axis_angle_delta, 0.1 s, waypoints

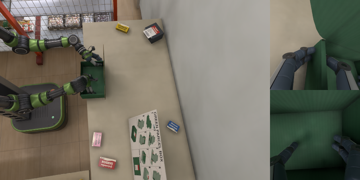R 615 -62 821, 27 -4 -96, -3 -100 3, 89, tips 0 -53 146, 12 55 146, -12 51 146. L 687 104 849, 74 -30 -61, -6 -93 37, 6, tips 0 13 143, 12 -7 143, -12 -13 145. Base. Camera 749 -535 2103, 12 30 -95, 99 -14 8

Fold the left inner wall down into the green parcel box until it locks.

right position: -0.2 -0.1 -0.8; rotation: -0.54 0.83 -0.12 0.6; gripper: 9.2; thumb: 0.0 -0.2 -0.1; index: 0.0 -0.1 0.1; middle: 0.0 0.4 0.0
left position: 0.1 -0.1 -0.2; rotation: 1.00 -0.09 0.04 6.9; gripper: 0.1; thumb: 0.0 -1.8 -0.9; index: 0.0 0.3 -0.1; middle: 0.0 1.9 -0.8
base: 0.0 0.0 0.0
